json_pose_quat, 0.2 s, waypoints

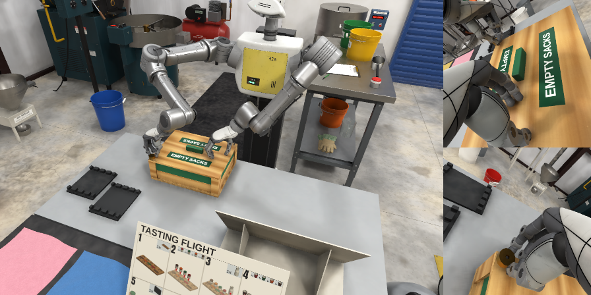R 657 -335 130, 0 0 -100, -26 -97 0, 1, tips 17 39 133, 27 68 137, 6 46 127, -12 46 60. L 548 -74 129, 1 -1 -100, -44 90 -2, 45, tips 14 -22 134, 25 -83 135, 7 -83 135, -11 -84 131. Base. Camera 1509 256 918, -76 -25 -60, -33 94 2
{"right": {"position": [0.657, -0.335, 0.130], "rotation": [0.001, -0.992, 0.130, 0.000], "gripper": 0.001, "thumb": [0.017, 0.039, 0.133], "index": [0.027, 0.068, 0.137], "middle": [0.006, 0.046, 0.127], "ring": [-0.012, 0.046, 0.060]}, "left": {"position": [0.548, -0.074, 0.129], "rotation": [0.003, -0.226, 0.974, -0.007], "gripper": 0.045, "thumb": [0.014, -0.022, 0.134], "index": [0.025, -0.083, 0.135], "middle": [0.007, -0.083, 0.135], "ring": [-0.011, -0.084, 0.131]}, "base": [0.000, 0.000, 0.000]}

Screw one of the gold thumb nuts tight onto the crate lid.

{"right": {"position": [0.658, -0.336, 0.129], "rotation": [0.001, -0.992, 0.129, 0.000], "gripper": 0.000, "thumb": [0.018, 0.068, 0.121], "index": [0.022, 0.044, 0.128], "middle": [0.005, 0.043, 0.125]}, "left": {"position": [0.547, -0.074, 0.126], "rotation": [0.003, -0.225, 0.974, -0.008], "gripper": 0.054, "thumb": [0.012, -0.013, 0.135]}}
